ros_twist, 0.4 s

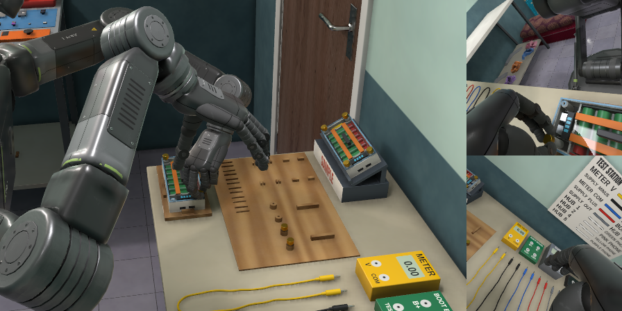R 435 -229 358, 0 0 -100, 100 0 0, 96, tips 15 -12 123, 21 106 124, 4 106 125, -13 107 122, -28 104 102. L 457 141 52, 0 0 -100, 69 72 0, 6, tips 15 -37 123, 23 -58 125, 6 -57 125, -10 -43 56, -22 -42 51. Base. Camera 300 -1028 856, 16 84 -52, 98 -19 0

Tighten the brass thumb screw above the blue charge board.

right_twist: {linear: {x: -0.001, y: -0.001, z: 0.000}, angular: {x: 0.00, y: 0.00, z: 0.00}}
right_gripper: {position: 0.096}
right_thumb: {thumb_x: 0.000, thumb_y: 0.000, thumb_z: 0.000}
right_index: {index_x: 0.000, index_y: 0.000, index_z: 0.000}
right_middle: {middle_x: 0.000, middle_y: 0.000, middle_z: 0.000}
right_ring: {ring_x: 0.000, ring_y: 0.000, ring_z: 0.000}
right_little: {little_x: 0.000, little_y: 0.000, little_z: 0.000}
left_twist: {linear: {x: 0.002, y: -0.007, z: -0.002}, angular: {x: -0.02, y: -0.01, z: -2.23}}
left_gripper: {position: 0.000}
left_thumb: {thumb_x: 0.000, thumb_y: -0.002, thumb_z: -0.002}
left_index: {index_x: 0.000, index_y: 0.003, index_z: 0.001}
left_middle: {middle_x: 0.000, middle_y: 0.004, middle_z: -0.003}
left_ring: {ring_x: 0.000, ring_y: 0.000, ring_z: 0.000}
left_little: {little_x: 0.000, little_y: 0.000, little_z: 0.000}
cmd_vel: {linear: {x: 0.000, y: 0.000}, angular: {z: 0.000}}
